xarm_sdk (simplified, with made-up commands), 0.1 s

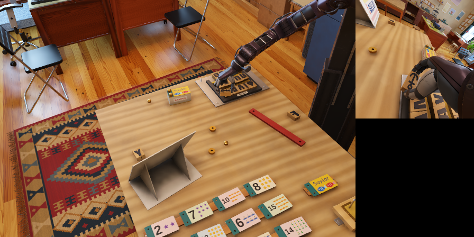R 270 -554 82, 22 8 -97, 34 -94 0, 45, tips 13 10 105, 20 68 105, 6 67 105, -8 35 48, -19 35 42. Base. Camera 1372 -274 1005, -64 -32 -70, -38 92 -7
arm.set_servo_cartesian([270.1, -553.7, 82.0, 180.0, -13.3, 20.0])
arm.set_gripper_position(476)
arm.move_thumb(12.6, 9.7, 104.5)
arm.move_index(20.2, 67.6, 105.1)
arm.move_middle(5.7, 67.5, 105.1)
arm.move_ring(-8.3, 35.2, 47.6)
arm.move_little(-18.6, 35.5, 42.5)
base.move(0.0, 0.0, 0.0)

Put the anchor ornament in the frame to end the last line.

arm.set_servo_cartesian([230.9, -584.6, 79.4, 179.9, -12.9, 2.1])
arm.set_gripper_position(318)
arm.move_thumb(14.0, 25.8, 102.5)
arm.move_index(19.6, 60.6, 104.3)
arm.move_middle(5.4, 58.2, 103.0)
arm.move_ring(-8.4, 35.7, 47.1)
arm.move_little(-18.3, 35.5, 42.3)
base.move(-0.1, -0.1, 0.0)
